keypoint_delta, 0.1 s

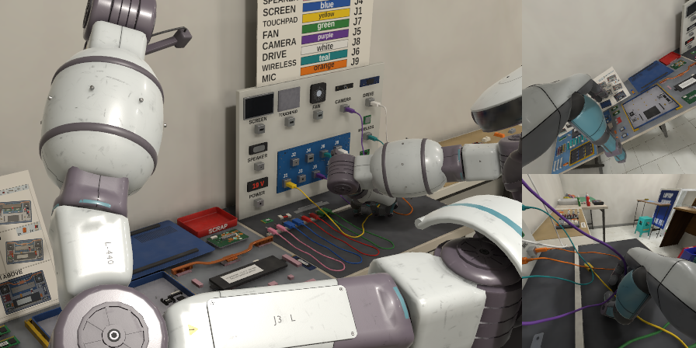R 322 888 1892, -4 86 50, 99 -2 11, 7, tips 25 39 133, 26 78 135, 8 54 93. L -241 405 1096, 0 100 0, 63 0 -78, 119, tips 21 14 152, 30 -130 154, 6 -130 154. Base. Camera 887, 1 38 93, 100 -1 0

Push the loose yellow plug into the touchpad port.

R500501500504500501495500500t499503501i500496500m500500500 L500500500 B500500500
